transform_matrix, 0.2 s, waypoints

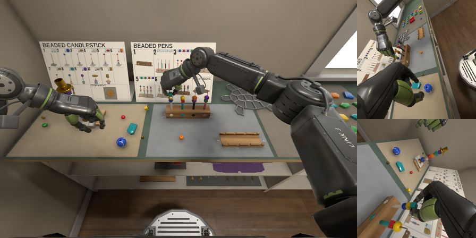R 597 38 146, 37 6 -93, -15 99 1, 4, tips 15 33 125, 15 61 127, 7 44 68, -10 41 61, -22 41 55. L 383 281 179, 0 0 -100, -35 94 0, 14, tips 15 -27 124, 15 -67 126, 6 -44 74, -10 -40 66, -22 -39 60. Base. Head 0 50. Camera 100 2 565, 64 0 -77, 0 -100 0
right matrix: -0.916 -0.148 0.373 0.597 -0.134 0.989 0.064 0.038 -0.378 0.008 -0.926 0.146; gripper: 0.004; thumb: 0.015 0.033 0.125; index: 0.015 0.061 0.127; middle: 0.007 0.044 0.068; ring: -0.010 0.041 0.061; little: -0.022 0.041 0.055
left matrix: -0.938 -0.347 0.004 0.383 -0.347 0.938 0.003 0.281 -0.005 0.002 -1.000 0.179; gripper: 0.014; thumb: 0.015 -0.027 0.124; index: 0.015 -0.067 0.126; middle: 0.006 -0.044 0.074; ring: -0.010 -0.040 0.066; little: -0.022 -0.039 0.060
base: 0.000 0.000 0.000
head: 0.001 0.874

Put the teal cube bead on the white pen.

right matrix: -0.916 -0.147 0.372 0.597 -0.131 0.989 0.066 0.037 -0.378 0.011 -0.926 0.146; gripper: 0.018; thumb: 0.015 0.024 0.125; index: 0.014 0.070 0.125; middle: 0.007 0.044 0.070; ring: -0.010 0.041 0.063; little: -0.021 0.040 0.058
left matrix: -0.938 -0.347 0.004 0.383 -0.347 0.938 0.004 0.280 -0.005 0.002 -1.000 0.179; gripper: 0.013; thumb: 0.015 -0.026 0.124; index: 0.014 -0.067 0.126; middle: 0.007 -0.042 0.073; little: -0.021 -0.039 0.060
